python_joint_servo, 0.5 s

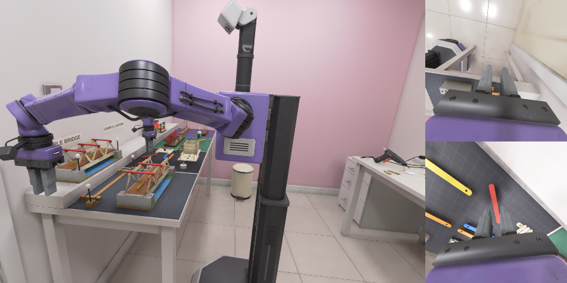R joints 101 38 52 67 90 78 -53, 610 -324 57, 0 0 -100, 79 -62 0, 21. L joints 121 56 45 79 -43 -91 -46, 560 420 162, 0 0 -100, 100 5 0, 21. Torso joints 752. Base. Camera 47 855 449, 13 -96 -25, -99 -14 5
right.servo_j([1.764, 0.664, 0.899, 1.161, 1.578, 1.354, -0.930])
right.gripper.move(0.021)
left.servo_j([2.114, 0.972, 0.789, 1.384, -0.743, -1.582, -0.805])
left.gripper.move(0.021)
torso.move(0.752)
base.move(0.000, 0.000, 0.000)

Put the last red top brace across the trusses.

right.servo_j([1.710, 0.651, 0.906, 1.138, 1.581, 1.306, -0.904])
left.servo_j([2.113, 0.972, 0.789, 1.383, -0.743, -1.582, -0.806])
